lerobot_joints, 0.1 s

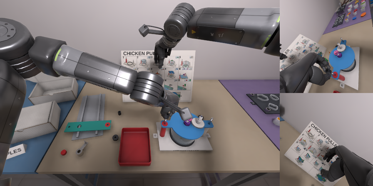R joints 121 18 -110 78 -91 60 -127, 599 -40 284, 5 1 -100, 98 18 5, 30, tips 14 24 124, 24 69 126, 6 69 126, -10 40 66, -22 39 60. L joints 114 17 -106 117 66 -54 73, 391 -75 171, 4 -3 -100, -76 65 -5, 7, tips 15 -36 123, 24 -59 125, 6 -59 124, -10 -43 56, -22 -42 51. Torso joints 326. Base. Camera 87 7 546, 75 6 -66, 8 -100 0
{"right_j1.pos": 121.0, "right_j2.pos": 18.3, "right_j3.pos": -110.1, "right_j4.pos": 77.7, "right_j5.pos": -91.2, "right_j6.pos": 59.9, "right_j7.pos": -127.4, "right_grip.pos": 31, "right_thumb_x.pos": 14.4, "right_thumb_y.pos": 24.2, "right_thumb_z.pos": 124.2, "right_index_x.pos": 23.6, "right_index_y.pos": 69.2, "right_index_z.pos": 125.6, "right_middle_x.pos": 6.4, "right_middle_y.pos": 69.1, "right_middle_z.pos": 125.6, "right_ring_x.pos": -10.2, "right_ring_y.pos": 40.2, "right_ring_z.pos": 65.7, "right_little_x.pos": -21.6, "right_little_y.pos": 38.8, "right_little_z.pos": 59.5, "left_j1.pos": 114.5, "left_j2.pos": 16.9, "left_j3.pos": -106.5, "left_j4.pos": 116.6, "left_j5.pos": 66.4, "left_j6.pos": -53.7, "left_j7.pos": 72.5, "left_grip.pos": 8, "left_thumb_x.pos": 15.4, "left_thumb_y.pos": -36.3, "left_thumb_z.pos": 123.3, "left_index_x.pos": 24.1, "left_index_y.pos": -58.8, "left_index_z.pos": 124.7, "left_middle_x.pos": 5.6, "left_middle_y.pos": -58.5, "left_middle_z.pos": 124.3, "left_ring_x.pos": -10.1, "left_ring_y.pos": -43.5, "left_ring_z.pos": 55.5, "left_little_x.pos": -22.1, "left_little_y.pos": -41.7, "left_little_z.pos": 50.5, "t1.pos": 326.2, "forward.pos": 0.0, "left.pos": 0.0, "turn_left.pos": 0.0}

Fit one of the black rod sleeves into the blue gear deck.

{"right_j1.pos": 121.0, "right_j2.pos": 18.2, "right_j3.pos": -110.1, "right_j4.pos": 77.7, "right_j5.pos": -91.2, "right_j6.pos": 59.9, "right_j7.pos": -127.4, "right_grip.pos": 31, "right_thumb_x.pos": 14.5, "right_thumb_y.pos": 24.0, "right_thumb_z.pos": 124.3, "right_index_x.pos": 23.6, "right_index_y.pos": 68.6, "right_index_z.pos": 125.7, "right_middle_x.pos": 6.4, "right_middle_y.pos": 69.2, "right_middle_z.pos": 125.6, "right_ring_x.pos": -10.3, "right_ring_y.pos": 40.3, "right_ring_z.pos": 65.3, "right_little_x.pos": -21.1, "right_little_y.pos": 39.3, "right_little_z.pos": 59.2, "left_j1.pos": 114.2, "left_j2.pos": 17.1, "left_j3.pos": -106.5, "left_j4.pos": 116.8, "left_j5.pos": 66.0, "left_j6.pos": -53.6, "left_j7.pos": 72.7, "left_grip.pos": 0, "left_thumb_x.pos": 17.1, "left_thumb_y.pos": -49.5, "left_thumb_z.pos": 118.5, "left_index_x.pos": 22.5, "left_index_y.pos": -51.6, "left_index_z.pos": 122.2, "left_middle_x.pos": 5.6, "left_middle_y.pos": -52.1, "left_middle_z.pos": 121.6, "left_ring_x.pos": -10.3, "left_ring_y.pos": -43.7, "left_ring_z.pos": 55.4, "left_little_x.pos": -21.8, "left_little_y.pos": -41.7, "left_little_z.pos": 50.5, "t1.pos": 326.2, "forward.pos": 0.0, "left.pos": 0.1, "turn_left.pos": 0.0}
